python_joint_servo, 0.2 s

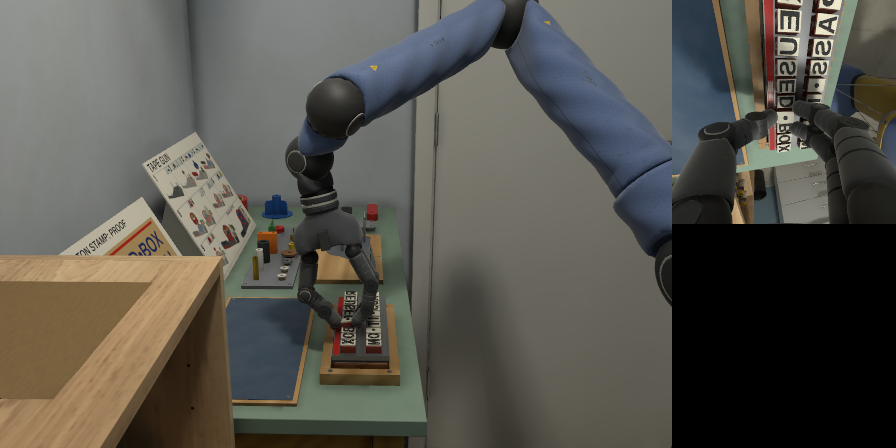R joints -9 131 5 116 -65 46 -27, 539 -521 73, -16 18 -97, -89 40 22, 17, tips 0 -20 177, 15 20 178, -15 19 178. Torso joints 383. Base. Camera 875 383 523, -32 -90 -29, -94 34 -1
arm.servo_j([-0.158, 2.284, 0.084, 2.019, -1.139, 0.805, -0.475])
arm.gripper.move(0.017)
arm.move_thumb(0.000, -0.020, 0.177)
arm.move_index(0.015, 0.020, 0.178)
arm.move_middle(-0.015, 0.019, 0.178)
torso.move(0.383)
base.move(0.000, 0.000, 0.000)

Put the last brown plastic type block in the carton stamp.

arm.servo_j([-0.160, 2.284, 0.083, 2.014, -1.139, 0.804, -0.479])
arm.gripper.move(0.002)
arm.move_thumb(0.000, -0.014, 0.175)
arm.move_index(0.015, 0.014, 0.176)
arm.move_middle(-0.015, 0.016, 0.177)
